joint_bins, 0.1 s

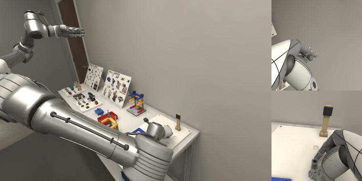R joints 24 66 -66 92 -3 -25 129, 618 -393 43, 23 43 -87, 88 -48 -1, 13, tips 15 30 135, 16 72 136, 6 47 80, -11 43 71. L joints 71 66 -20 131 -133 85 -31, 582 131 694, 66 -75 -11, -74 -67 12, 104, tips 9 10 133, 25 -112 135, 7 -113 135, -11 -113 131. Torso joints 898. Base. Camera 8 -705 684, 72 55 -42, 57 -81 -9

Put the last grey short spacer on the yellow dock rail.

128 128 128 128 128 128 128 29 128 130 128 128 126 128 128 128 128 128 128 128 128 128 128 128 128 128 128 255 128 128 128 128 128 128 128 128 128 128 128 128 128 128 128 128
